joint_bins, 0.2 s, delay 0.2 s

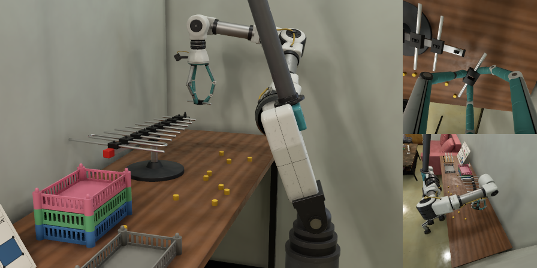R joints 43 121 -15 95 -62 99 -61, 418 -526 210, -1 0 -100, -53 -85 1, 28, tips 0 -13 198, 21 12 199, -20 12 199. Torso joints 127. Base. Camera 140 1525 597, 13 -96 -24, -99 -13 0

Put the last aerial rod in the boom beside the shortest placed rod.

123 127 129 131 126 123 130 19 128 128 128 128 129 127 128 128 128 128 128 128 128
